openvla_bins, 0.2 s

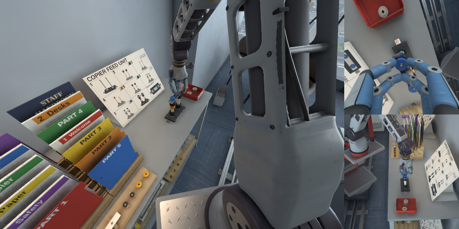R 29 -129 695, -1 67 74, 58 61 -54, 18, tips 18 -17 146, 18 17 146, -18 5 142, -18 -5 142. Head -9 47. Camera 574, 0 -68 -73

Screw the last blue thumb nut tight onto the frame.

128 128 128 127 130 129 38 128 120 131 128 139 132 128 136 132 128 119 132 128 128
